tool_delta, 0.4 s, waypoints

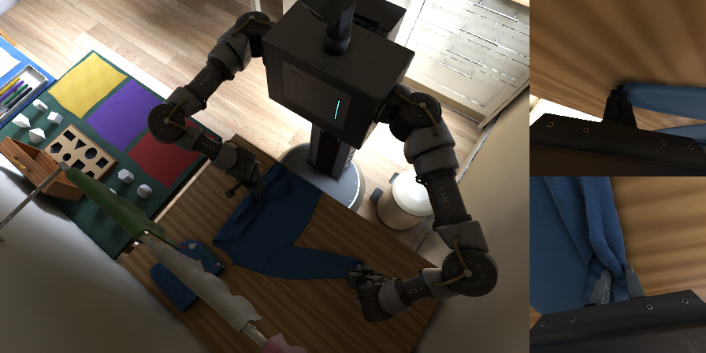R -132 1133 397, 0 100 0, -79 0 61, 26. L 239 1152 113, 7 87 48, -99 -1 15, 4. Base. Camera 1949, -7 93 37, 100 8 0

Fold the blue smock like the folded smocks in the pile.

R504497483 L501500502500500500502 B500500500
